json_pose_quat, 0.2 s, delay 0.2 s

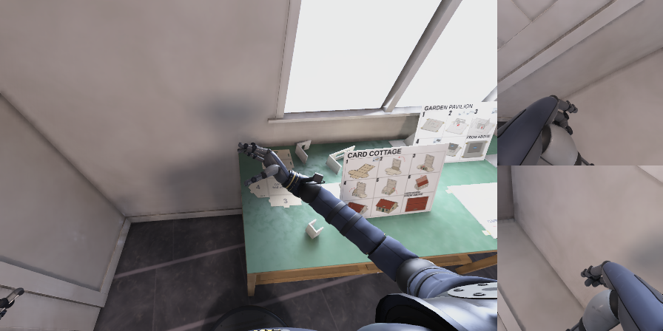R 511 -71 342, -4 99 11, 92 -1 39, 96, tips 15 -12 123, 20 106 124, 4 93 125, -13 101 122, -28 102 103. L 300 490 293, 91 -41 7, -42 -89 18, 72, tips 15 12 123, 15 -105 124, 6 -43 75, -10 -40 67, -21 -39 61. Base. Head -10 49. Camera 127 -14 775, 65 -12 -75, -18 -98 0
{"right": {"position": [0.511, -0.071, 0.342], "rotation": [0.422, -0.355, -0.564, -0.615], "gripper": 0.096, "thumb": [0.015, -0.012, 0.123], "index": [0.020, 0.106, 0.124], "middle": [0.004, 0.093, 0.125], "ring": [-0.013, 0.101, 0.122], "little": [-0.028, 0.102, 0.103]}, "left": {"position": [0.300, 0.490, 0.293], "rotation": [0.218, 0.676, -0.081, 0.700], "gripper": 0.072, "thumb": [0.015, 0.012, 0.123], "index": [0.015, -0.105, 0.124], "middle": [0.006, -0.043, 0.075], "ring": [-0.010, -0.040, 0.067], "little": [-0.021, -0.039, 0.061]}, "base": [0.000, 0.000, 0.000], "head": [-0.177, 0.850]}

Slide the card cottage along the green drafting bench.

{"right": {"gripper": 0.071, "index": [0.016, 0.106, 0.124], "middle": [0.006, 0.043, 0.078], "ring": [-0.009, 0.040, 0.068], "little": [-0.021, 0.038, 0.062]}, "left": {"gripper": 0.071, "index": [0.016, -0.106, 0.124], "middle": [0.006, -0.044, 0.075], "ring": [-0.010, -0.040, 0.066], "little": [-0.021, -0.039, 0.060]}}
